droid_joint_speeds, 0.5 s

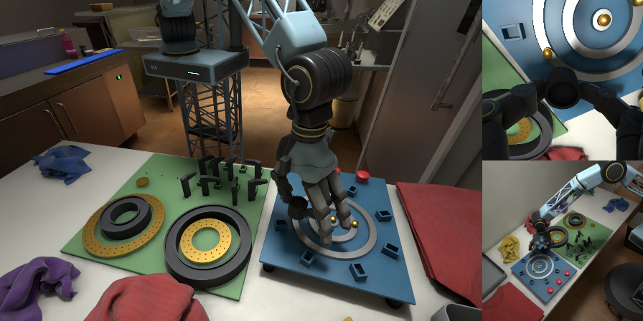R joints -48 54 13 77 -14 49 -3, 510 673 134, 1 2 -100, 37 93 2, 34, tips 0 -30 175, 30 99 175, 0 28 178, -30 95 176. Torso joints 574. Camera 889 744 533, -70 -39 -60, -47 88 -3

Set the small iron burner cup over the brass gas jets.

[-0.19, 0.16, 0.01, -0.28, -0.01, 0.12, 0.08, 0.87, 0.000, 0.000, 0.000, 0.000, -0.008, 0.003, 0.000, 0.000, 0.000, 0.000, 0.000, 0.000, 0.000]
